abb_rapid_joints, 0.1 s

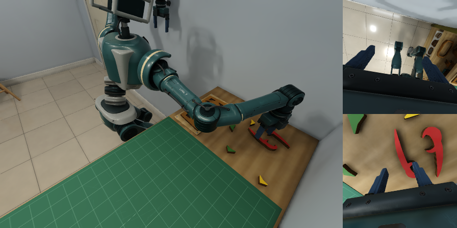R joints 113 103 -99 76 -99 102 -96, 259 -692 62, 0 -2 -100, 93 -36 1, 57. L joints 143 40 -114 99 131 -97 54, 394 185 270, 0 0 -100, 0 -100 0, 110. Torso joints 255. Base. Camera -340 -719 578, 50 52 -70, 74 -67 4
T_ROB_R: MoveAbsJ [113.5,102.7,-98.7,76.0,-99.4,101.9,-96.5], vmax, fine, tool0;
T_ROB_R: g_MoveTo 56.8;
T_ROB_L: MoveAbsJ [143.3,39.8,-113.6,99.2,130.6,-97.5,53.6], vmax, fine, tool0;
T_ROB_L: g_MoveTo 110.0;
Set_torso [254.9];
Set_base [0.0,0.0,0.0];

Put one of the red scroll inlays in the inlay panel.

T_ROB_R: MoveAbsJ [112.3,103.1,-98.0,76.8,-98.9,101.5,-105.5], vmax, fine, tool0;
Set_base [0.0,0.2,0.0];
